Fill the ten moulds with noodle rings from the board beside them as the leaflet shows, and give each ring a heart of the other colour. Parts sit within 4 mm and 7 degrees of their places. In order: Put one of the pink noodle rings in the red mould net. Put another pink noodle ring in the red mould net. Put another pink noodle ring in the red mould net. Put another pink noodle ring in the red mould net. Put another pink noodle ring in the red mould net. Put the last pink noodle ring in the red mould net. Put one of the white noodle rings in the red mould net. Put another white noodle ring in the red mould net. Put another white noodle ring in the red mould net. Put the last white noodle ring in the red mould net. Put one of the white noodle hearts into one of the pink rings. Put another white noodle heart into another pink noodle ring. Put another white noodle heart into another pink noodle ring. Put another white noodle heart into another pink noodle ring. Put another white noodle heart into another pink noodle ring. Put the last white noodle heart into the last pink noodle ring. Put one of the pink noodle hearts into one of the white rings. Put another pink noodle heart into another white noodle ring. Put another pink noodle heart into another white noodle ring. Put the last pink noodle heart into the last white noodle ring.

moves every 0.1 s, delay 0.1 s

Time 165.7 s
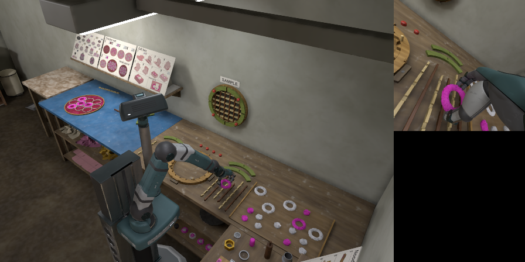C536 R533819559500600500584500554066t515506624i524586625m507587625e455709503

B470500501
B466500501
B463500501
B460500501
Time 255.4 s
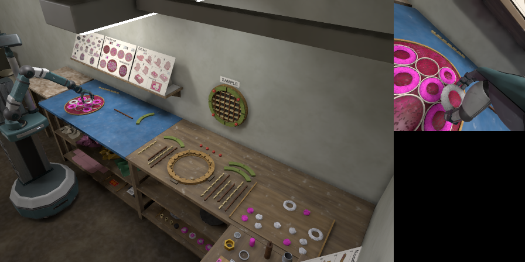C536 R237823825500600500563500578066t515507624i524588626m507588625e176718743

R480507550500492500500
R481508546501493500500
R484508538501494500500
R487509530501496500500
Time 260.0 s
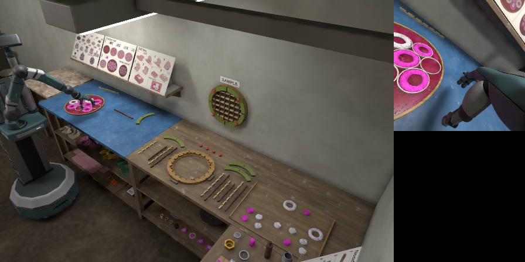C536 R252819783500600500582500557081t515499624i524594626m507595625e175709725

hold
hold
B503500500
B507500500
R500500499 B511500500
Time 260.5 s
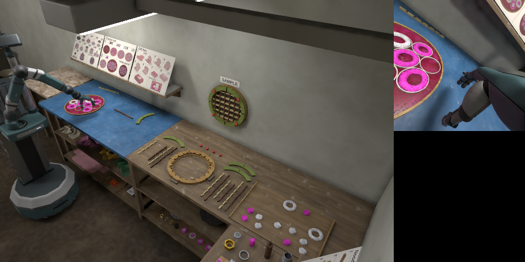C536 R253819782500600500582500557081t515499624i524594626m507595625e176709724

B515500500
B519500501
B522500501
B525500501
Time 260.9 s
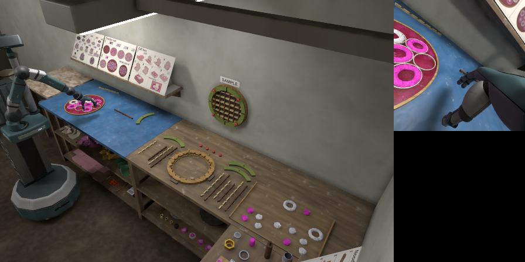C536 R259819776500600500582500557081t515499624i524594626m507595625e182709719

B529500501
B532500501
B536500501
B539500501
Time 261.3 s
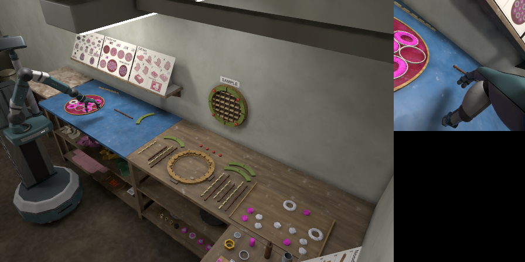C536 R270819767500600500582500558081t515499624i524594626m507595625e192709710

B542500501
B545500501
B549500502
B552500502
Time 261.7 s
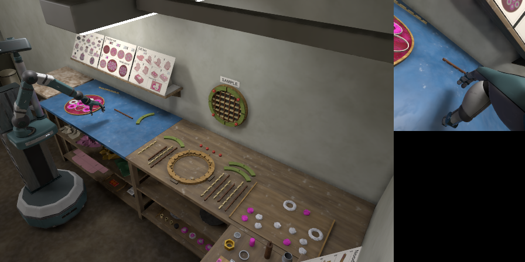C536 R283819756500600500582500558081t515499624i524594626m507595625e207709698

B554500502
B556500502
B559500502
B561500502
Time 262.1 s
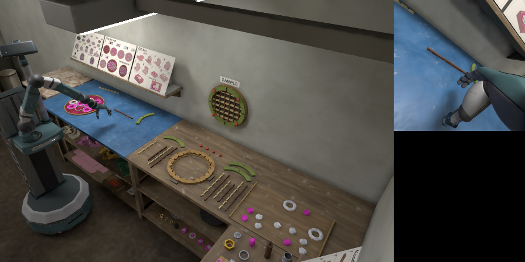C536 R304819739500600500581500558081t515499624i524594626m507595625e226709682

B563500502
B565500502
B568500502
B570500502
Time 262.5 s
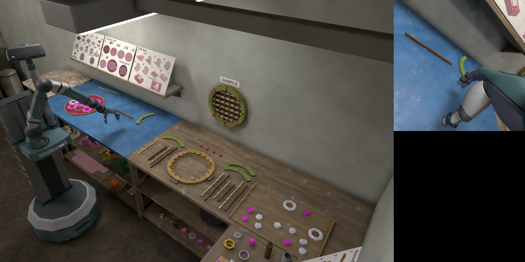C536 R323819724500600500581500559081t515499624i524594626m507595625e248709665

B571500502
B571500502
B573500502
B574500502
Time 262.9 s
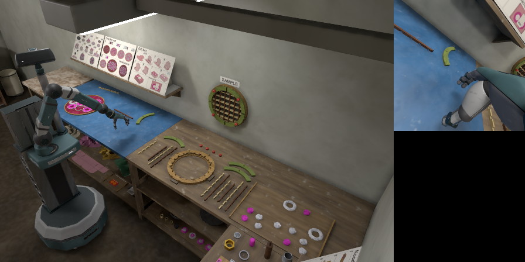C536 R347819705500600500581500559081t515499624i524594626m507595625e272709645

B575500502
B576500503
B576500503
B577500502
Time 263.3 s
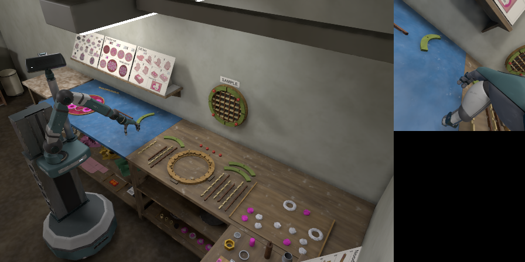C536 R376819683500600500580500560081t515499624i524594626m507595625e298709625

B576500502
B576500503
B576501503
B576501502
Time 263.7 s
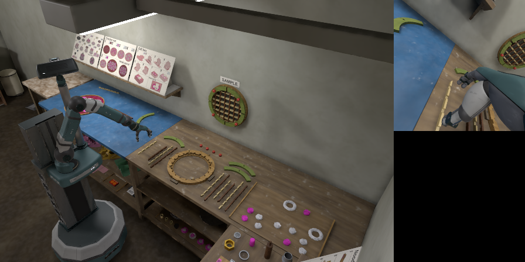C536 R398819666500600500580500560081t515499624i524594626m507595625e323709605

B576500500
B574500500
B573500502
B572500502
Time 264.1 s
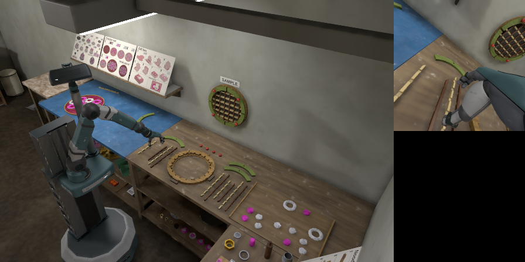C536 R423819646500600500579500561081t515499624i524594626m507595625e349709585

B571500502
B569500502
B567500502
B565500502
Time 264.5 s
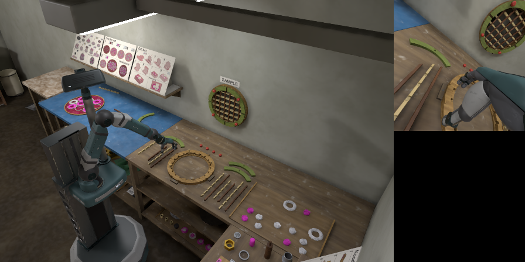C536 R447819628500600500579500561081t515499624i524594626m507595625e373709567

B563500503
B562501502
B560500502
B557500500
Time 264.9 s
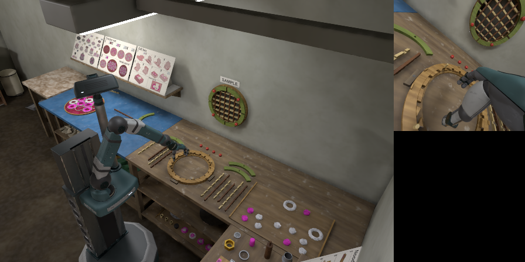C536 R468819613500600500579500562081t515499624i524594626m507595625e394709551

B554500501
B551500502
B548500501
B545500501
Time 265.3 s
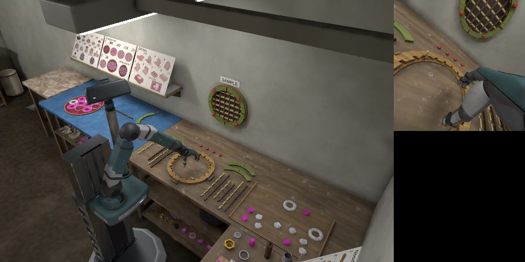C536 R486819600500600500579500562081t515499624i524594626m507595625e412709537

B542500501
B539500502
B536500501
B533500501
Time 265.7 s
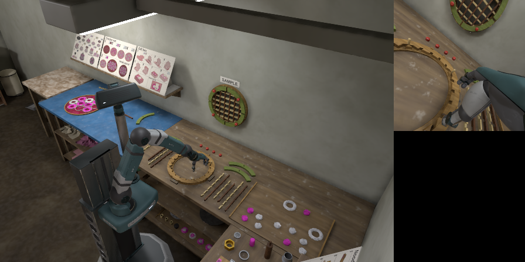C536 R499819590500600500578500562081t515499624i524594626m507595625e426709527

B529500501
B525500501
B522500501
B519500500
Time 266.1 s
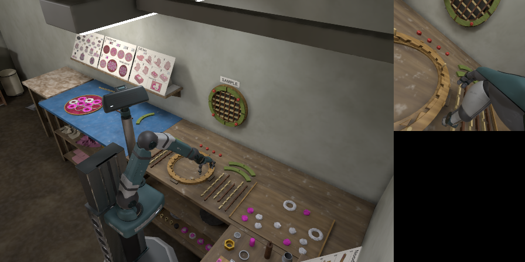C536 R508819583500600500578500562081t515499624i524594626m507595625e435709520

B515500500
B510500500
B507500500
hold
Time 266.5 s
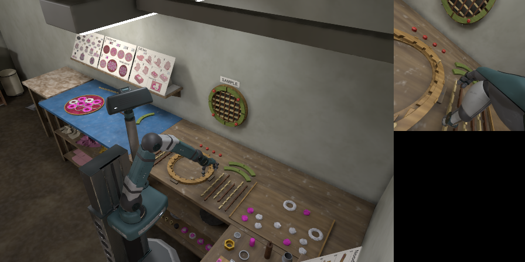C536 R512819580500600500578500563081t515499624i524594626m507595625e439709517

hold
hold
hold
hold
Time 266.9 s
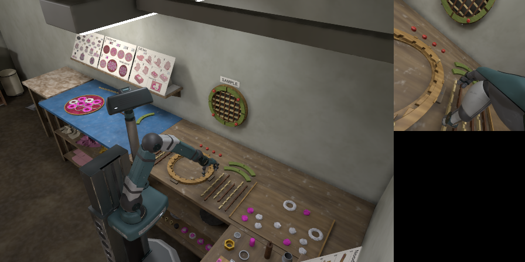C536 R512819580500600500578500562081t515499624i524594626m507595625e439709517

B502500500
B511500500
B526500500
B540500500
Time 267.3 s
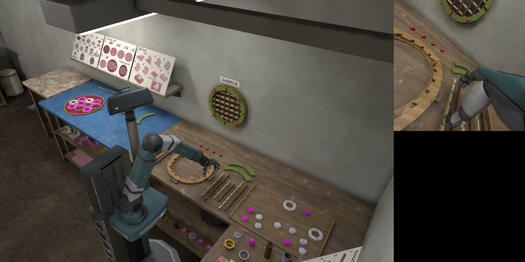C536 R516819577500600500578500562081t515499624i524594626m507595625e444709514

B550500499
B554500499
B554500500
B548500500
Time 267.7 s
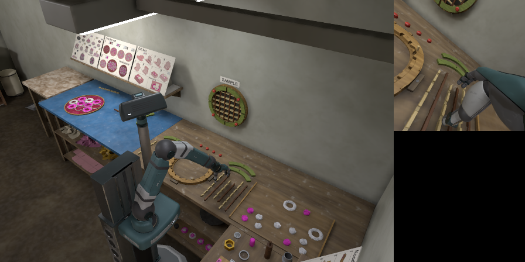C536 R535819563500600500578500562081t515499624i524594626m507595625e462709501

B536500500
B521500500
hold
hold
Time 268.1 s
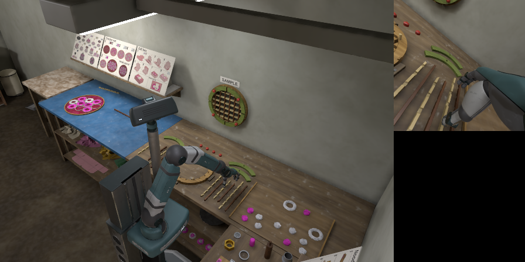C536 R543819557500600500578500562081t515499624i524594626m507595625e470709494

hold
hold
R505500498500501500500
R511501496500502500500
